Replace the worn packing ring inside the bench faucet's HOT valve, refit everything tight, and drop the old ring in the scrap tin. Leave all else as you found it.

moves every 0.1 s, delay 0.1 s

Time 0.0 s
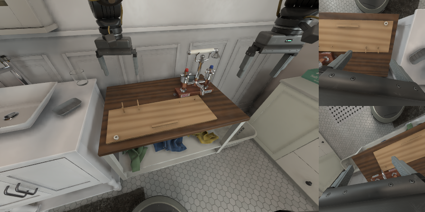C544 R583549345500600500400500495110e609483288 L460556361500600500400500495110e429486304 E497544

hold
L500500496
L500500489
L501499478
L501499467
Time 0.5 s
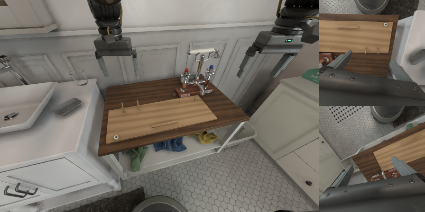C544 R583549345500600500400500495110e608483288 L460556359500600500400500495110e427486303 E497544

L501499465
L501500471
L501500483
hold
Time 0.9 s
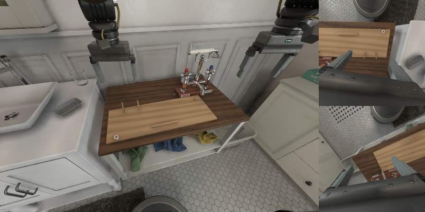C544 R583549346500600500400500495110e609483288 L460556347500600500400500495110e418484300 E497544

hold
hold
hold
B500500499
B500500494
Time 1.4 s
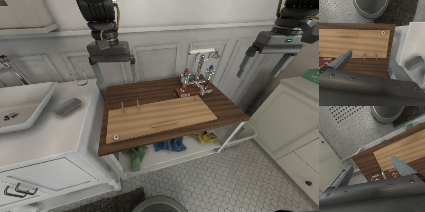C544 R583549345500600500400500495110e609483288 L460556346500600500400500495110e417484299 E497544

B499500484
B499500472
R502500498 B498500462
L502499499 B498500452
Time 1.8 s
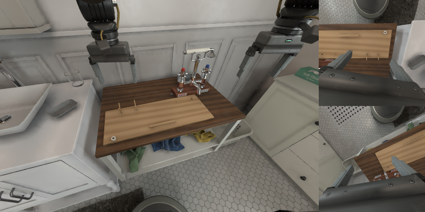C544 R583549345500600500400500495110e610483286 L460556346500600500400500495110e419484300 E497544

L502500500 B498500444
B497500436
R501500500 L501500500 B497500430
B497500424
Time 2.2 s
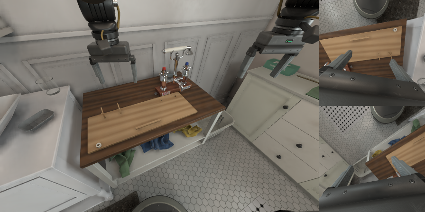C544 R583549345500600500400500495110e611483284 L461556346500600500400500495110e420484301 E497544

L501499499 B497500421
B496500418
B496500418
R500499499 B496500419
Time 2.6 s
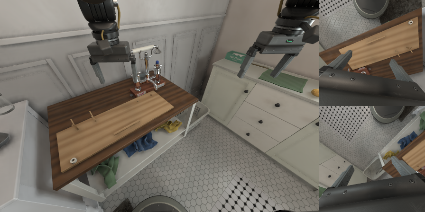C544 R584549345500600500400500495110e609483287 L461556346500600500400500495110e417484299 E497544

B497500421
B497500425
B497500429
B497500436
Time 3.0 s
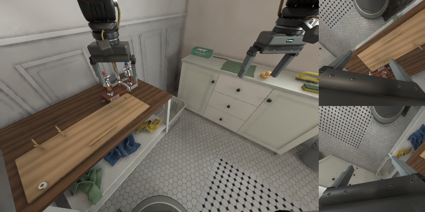C544 R584549345500600500400500495110e609483288 L461556346500600500400500495110e417484299 E497544

B497500444
B498500454
R498500500 B498500463
L498500500 B499500473
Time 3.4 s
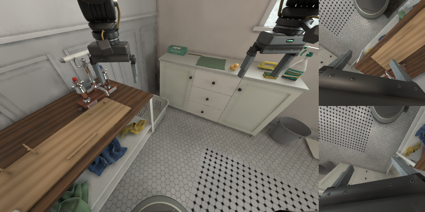C544 R584549345499600500400499495110e609483288 L461556346500600500400500495110e417484300 E497544

R498500501 B499500484
R498499501 L498500499 B501500494
L498500500 B506500498
B515500495
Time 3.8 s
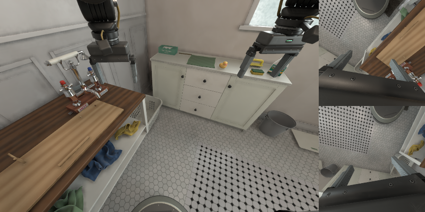C544 R583549345499600500400499495110e608483289 L460556346500600500400500495110e417484300 E497544

R499501502 B526500491
B535500488
B543500486
B551499482
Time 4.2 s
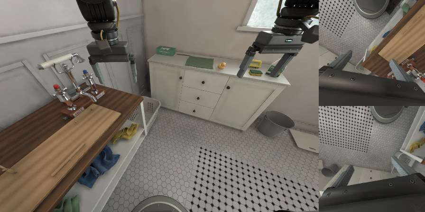C544 R583549346500600501400500495110e609483289 L460556346500600500400500495110e417484300 E497544

B557499479
R501500500 B562499478
B567499477
L501501502 B570498475
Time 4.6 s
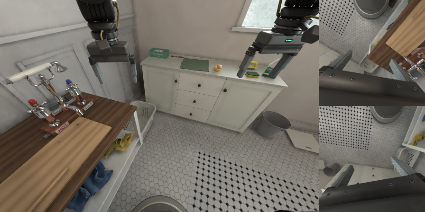C544 R583549345500600500400500495110e609483291 L460556346500600500400500495110e418484304 E497544

B571498474
B570498475
B569499477
B567499477
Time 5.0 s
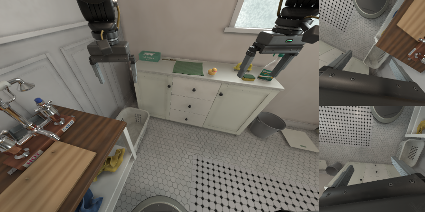C544 R583549345500600500400500495110e609483290 L461556346500600500400500495110e418484304 E497544

B561499478
B557499478
B550499482
R500499499 L500499498 B542499485
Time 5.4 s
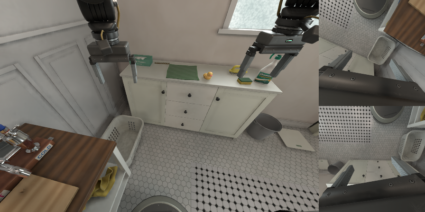C544 R583549345500600500400500495110e609483289 L461556346500600500400500495110e418484302 E497544

R499499498 B533499488
B524500492
B515500496
B506500499
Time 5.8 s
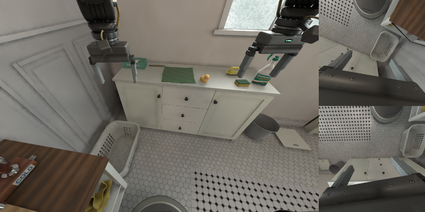C544 R583549345500600500400500495110e608482287 L460556346500600500400500495110e417484299 E497544

B500500505
B498500513
B498500524
L498500500 B498500533
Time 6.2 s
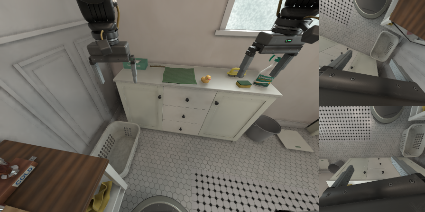C544 R583549345499600500400499495110e608483289 L460556346500600500400500495110e416484299 E497544

R498500502 B498500542
R498500501 L498500500 B497500549
B496500557
B496500562
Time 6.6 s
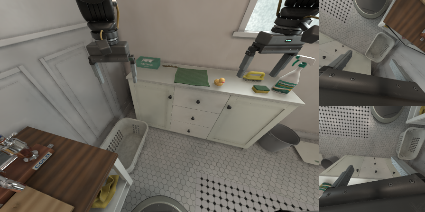C544 R583549345500600500400500495110e608483288 L460556346500600500400500495110e417484299 E497544

L499500499 B496499568
R499500501 B496499574
B496499579
B495499581
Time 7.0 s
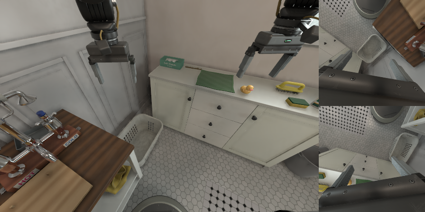C544 R583549346500600500400500495110e606483291 L460556346500600500400500495110e414484296 E497544

L499499499 B495499584
L499499499 B495499585
B495499585
B495499583
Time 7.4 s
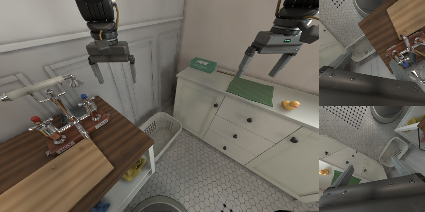C544 R583549346500600500400500495110e608483288 L460556346500600500400500495110e417484299 E497544

B495499581
B496499578
B496499574
B496499570
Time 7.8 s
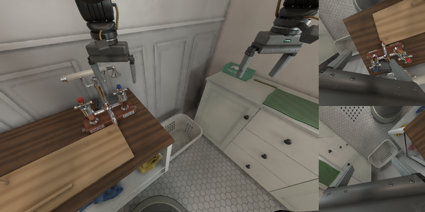C544 R583549346500600500400500495110e608483288 L460556346500600500400500495110e417484299 E497544

B496499563
L501500499 B497499557
B498499549
R501500499 B498499542
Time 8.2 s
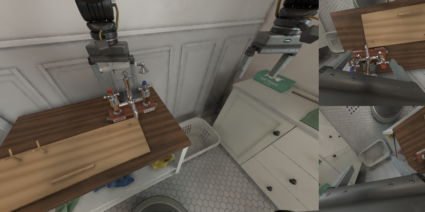C544 R583549346500600500400500495110e608483288 L460556346500600500400500495110e417484299 E497544

B498499534
R501500499 L501500500 B499499525
B499499517
R502500499 L502499500
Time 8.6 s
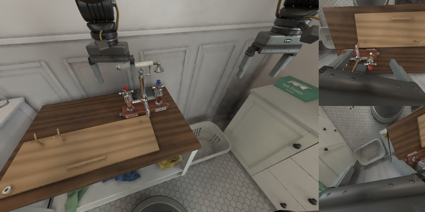C544 R583549346500600500400500495110e609483288 L460556346500600500400500495110e417484299 E497544

hold
hold
hold
hold
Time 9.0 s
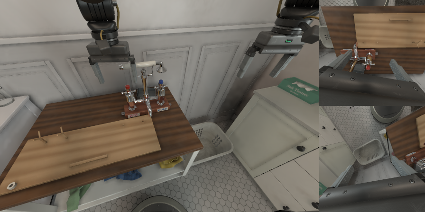C544 R583549345500600500400500495110e609483288 L460556346500600500400500495110e417484299 E497544

hold
B500500500 E507500
E527500
E554501
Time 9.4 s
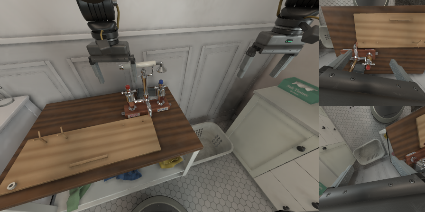C544 R584549345500600500400500495110e609483287 L461556346500600500400500496110e417484300 E498544

E571501
E567501
E544501
hold
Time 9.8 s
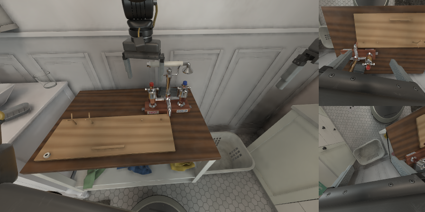C544 R608549321500600500402500520110e618483259 L489556352500600500402500520110e435484317 E512544

hold
hold
hold
hold
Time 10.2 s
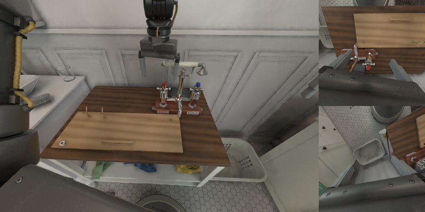C544 R614549313500600500404500527110e620482250 L498556352500600500404500527110e442484322 E516544

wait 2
L500500500500501500500
L500501500500504499500
L500502500500507499500
L499503501500511498500
L499503501501514498500e492505505
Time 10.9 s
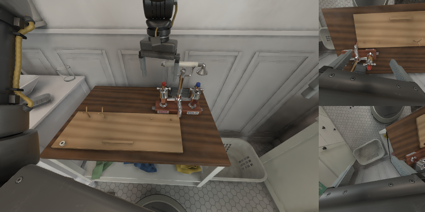C544 R614549313500600500404500527110e620482250 L498556353501600500406501533110e440484322 E516544

L499504502501518497500
L499504502501521496500e488508508
L499505502502524496500e486508509
L499505502503527495500e484509509
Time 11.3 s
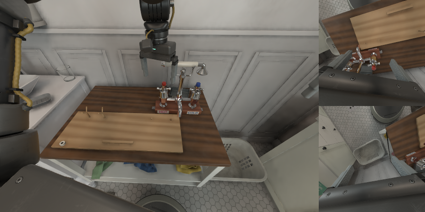C544 R614549313500600500404500527110e620482250 L497558353505600500417504556110e436487325 E516544

L499505502503530495500e483510509
L499506502504533494500e481512509
L500505503506535494500e480513509
L499505503508537493500e477514509
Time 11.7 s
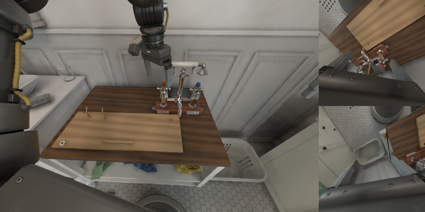C544 R614549313500600500404500527110e620483250 L497559354512599501442506581110e431490328 E516544

L499504503509538493500e476515509
L499504503510539492500e475516509
L499503504512541492500e474518508
L498502505515542492500e473519507
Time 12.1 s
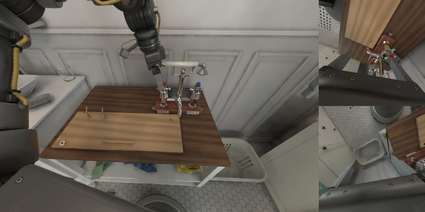C544 R614549313500600500404500527110e620482250 L497561355523597504489498599110e422495331 E516544

L498501505517542492500e472520506
L497499505519541493500e472520505
L496498505521540493500e472520504
L496497505523540494500e471521503
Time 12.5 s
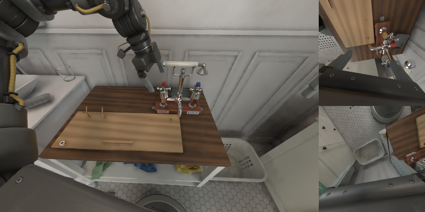C544 R614549313500600500404500527110e620482250 L496561357538592509546473584110e409504334 E516544

L495496505525538494500e472521501
L494495505527537495500e473522500
L493494506528535496500e472521498
L492493506529533497500e474520497
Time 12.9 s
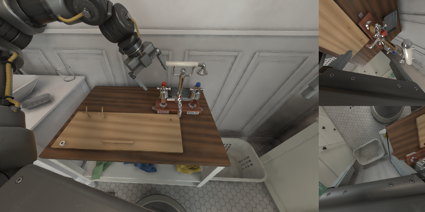C544 R614549313500600500404500527110e620482250 L494560359551584517576447538110e398513334 E516544

L491493506529530498500e474519495
L490492505529528499500e475519494
L490492505530526501500e477519494
L489491505530524502500e479518494
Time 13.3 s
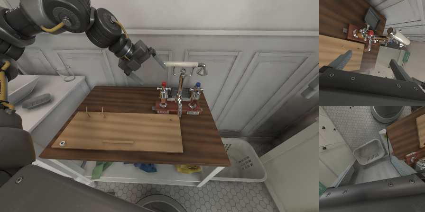C544 R614549313500600500404500527110e620483250 L491557362561575526579441484110e388520332 E516544

L489491505529522502500e480517493
L489491504527519503500e479515492
L489492504526517503500e481514491
L489492503525515504500e483512491
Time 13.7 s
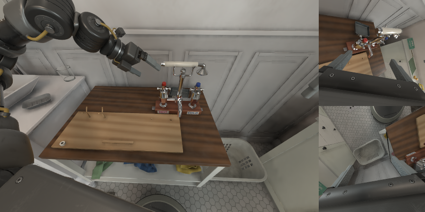C544 R614549313500600500404500527110e620483250 L487554363567567534572455447110e383525330 E516544

L489493504523513504500e484513492
L490493503521511504500
L491494502518509504500
L492495501515507503500
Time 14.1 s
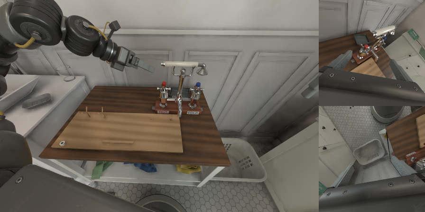C544 R614549313500600500404500527110e620482250 L482551365570558542561482422110e376530326 E516544

L494496501512505503500
L495497501510504502500
L497497501507503502500
L498498500504502501500
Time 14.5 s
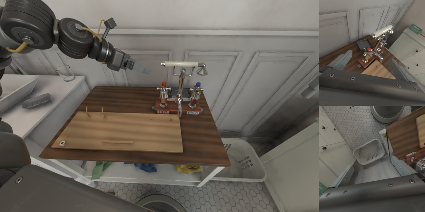C544 R614549313500600500404500527110e620483250 L480550365571554546555497417110e373531324 E516544

hold
hold
hold
R500502500 L500503500
R500509500e500509500 L500509500e501511501
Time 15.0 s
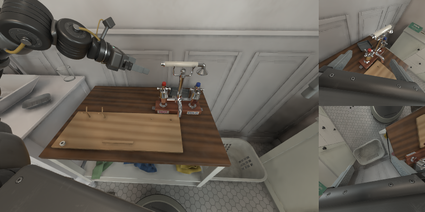C544 R614549313500600500404500527110e620483250 L480549365571553546554500416110e373532324 E516544

R500518500e500518500 L499518500e501520501
R500525500e501525500 L500525501e500526501
R500527500e502525500 L500527501e500526500
R500526500e502525500 L500526500e500525500
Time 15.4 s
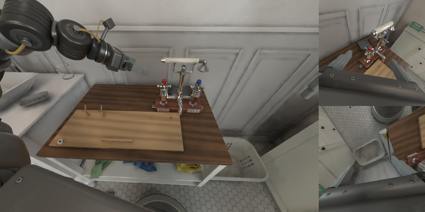C544 R614550313500600500404500527110e620484250 L479550365571553546554500416110e373534324 E516544

R500521500e498522500 L500521499e500522500
R500512500e497515500 L500512499e501515500
L500504500
hold
